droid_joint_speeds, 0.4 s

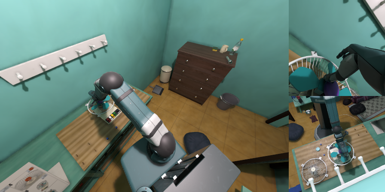R joints -17 50 94 -21 0, 724 222 969, 32 10 -94, 90 28 34, 49, tips 22 2 124, 15 89 126, 6 44 74. Torso joints 718. Base. Camera 5 133 1666, 54 -35 -77, -54 -84 0

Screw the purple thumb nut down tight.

[0.10, -0.01, 0.02, -0.04, 0.00, 0.54, -0.006, 0.003, 0.000, 0.000, 0.000, 0.000, 0.000, 0.000, 0.000, 0.000, 0.000, 0.000, 0.000]
